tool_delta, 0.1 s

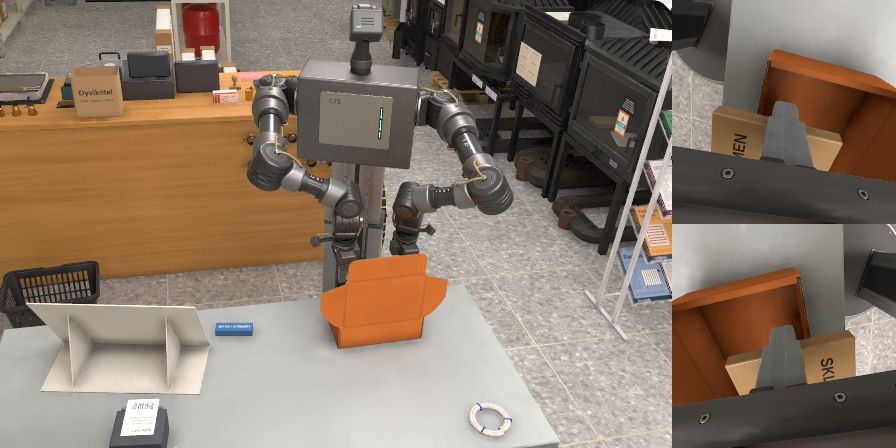R 64 1189 1637, -1 100 5, -24 -5 97, 0. L 249 1189 1681, -1 100 5, 24 5 -97, 0. Base. Camera 2162, 2 52 85, 100 -4 0

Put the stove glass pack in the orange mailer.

R495500499501497500500 L493500498500498500500 B500500500
